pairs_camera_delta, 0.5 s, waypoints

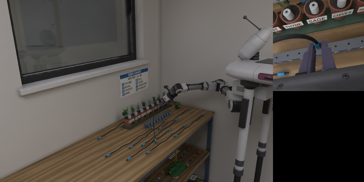R 205 111 1898, -52 59 62, 62 -25 75, 13. Base. Camera 1660, -3 -96 -28

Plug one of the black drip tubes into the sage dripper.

position x=-84 y=-16 z=+66 rotation rx=+0.1 ry=+0.0 rz=+0.1 grip=-13 | base forward=+0 left=+0 turn_left=+0.0
